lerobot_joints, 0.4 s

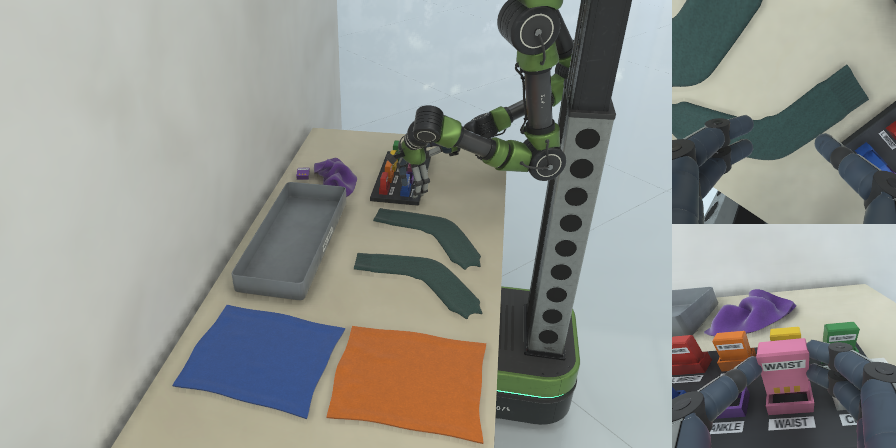R joints -28 -41 112 113 -14 -15, 373 -109 96, 95 0 -30, 0 -100 1, 36, tips 0 -27 145, 12 27 146, -12 27 147. L joints 19 -19 137 -142 99 -57, 345 243 157, 0 0 -100, 64 -77 0, 53, tips 0 36 145, 12 -35 146, -12 -34 146. Torso joints 679. Base. Camera 151 1810 1080, 22 -80 -55, -97 -23 -4
{"right_j1.pos": -27.8, "right_j2.pos": -41.3, "right_j3.pos": 111.7, "right_j4.pos": 112.8, "right_j5.pos": -14.1, "right_j6.pos": -15.3, "right_grip.pos": 29, "right_thumb_x.pos": 0.0, "right_thumb_y.pos": -27.0, "right_thumb_z.pos": 145.2, "right_index_x.pos": 11.5, "right_index_y.pos": 26.6, "right_index_z.pos": 146.4, "right_middle_x.pos": -11.5, "right_middle_y.pos": 26.5, "right_middle_z.pos": 146.6, "left_j1.pos": 19.4, "left_j2.pos": -19.3, "left_j3.pos": 137.1, "left_j4.pos": -142.3, "left_j5.pos": 99.1, "left_j6.pos": -57.1, "left_grip.pos": 42, "left_thumb_x.pos": 0.0, "left_thumb_y.pos": 35.8, "left_thumb_z.pos": 145.3, "left_index_x.pos": 11.5, "left_index_y.pos": -34.6, "left_index_z.pos": 146.4, "left_middle_x.pos": -11.5, "left_middle_y.pos": -34.5, "left_middle_z.pos": 146.4, "t1.pos": 678.6, "forward.pos": 0.0, "left.pos": 0.0, "turn_left.pos": 0.0}

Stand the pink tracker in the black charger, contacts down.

{"right_j1.pos": -27.7, "right_j2.pos": -40.7, "right_j3.pos": 110.4, "right_j4.pos": 114.2, "right_j5.pos": -14.0, "right_j6.pos": -16.2, "right_grip.pos": 17, "right_thumb_x.pos": 0.0, "right_thumb_y.pos": -10.5, "right_thumb_z.pos": 140.8, "right_index_x.pos": 11.5, "right_index_y.pos": 12.1, "right_index_z.pos": 142.4, "right_middle_x.pos": -11.5, "right_middle_y.pos": 12.0, "right_middle_z.pos": 142.6, "left_j1.pos": 19.4, "left_j2.pos": -19.3, "left_j3.pos": 137.1, "left_j4.pos": -142.3, "left_j5.pos": 99.1, "left_j6.pos": -57.1, "left_grip.pos": 43, "left_thumb_x.pos": 0.0, "left_thumb_y.pos": 36.0, "left_thumb_z.pos": 145.3, "left_index_x.pos": 11.5, "left_index_y.pos": -35.8, "left_index_z.pos": 146.5, "left_middle_x.pos": -11.5, "left_middle_y.pos": -34.8, "left_middle_z.pos": 146.5, "t1.pos": 678.6, "forward.pos": 0.1, "left.pos": -0.1, "turn_left.pos": 0.0}
